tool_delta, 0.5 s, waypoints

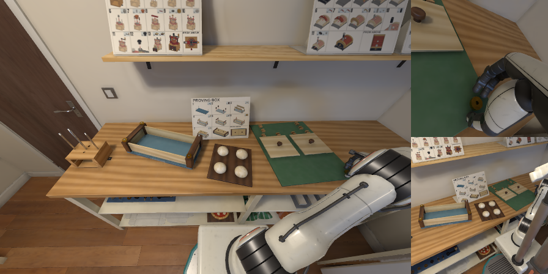R 839 704 439, 0 100 0, 69 0 72, 44, tips 21 34 176, 33 99 178, 9 99 178, -14 57 94, -30 55 84. Base. Head 0 44. Camera 1615, 0 69 72, 100 0 0

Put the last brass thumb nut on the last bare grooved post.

R500499504500500500479t500505500i500493500m500493500r500500500l501501499 B500500500
